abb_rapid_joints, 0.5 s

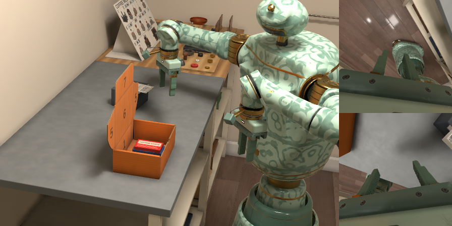R joints 100 64 -71 130 150 -132 116, 383 -267 1006, -1 -1 -100, 0 -100 1, 76. L joints 113 65 -84 131 146 -123 109, 383 263 1011, 1 0 -100, -1 -100 0, 34. Torso joints 255. Base. Camera 1220 1412 1781, -41 -81 -42, -90 43 5
T_ROB_R: MoveAbsJ [100.5,64.3,-71.2,130.4,150.0,-132.0,115.7], vmax, fine, tool0;
T_ROB_R: g_MoveTo 76.3;
T_ROB_L: MoveAbsJ [112.8,65.2,-84.1,130.8,146.5,-122.7,108.8], vmax, fine, tool0;
T_ROB_L: g_MoveTo 33.8;
Set_torso [254.6];
Set_base [0.0,0.0,0.0];

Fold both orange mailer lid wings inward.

T_ROB_R: MoveAbsJ [100.5,64.2,-71.3,130.3,150.0,-132.0,115.8], vmax, fine, tool0;
T_ROB_L: MoveAbsJ [112.8,65.2,-84.1,130.8,146.5,-122.7,108.7], vmax, fine, tool0;
Set_base [0.8,45.0,-5.5];
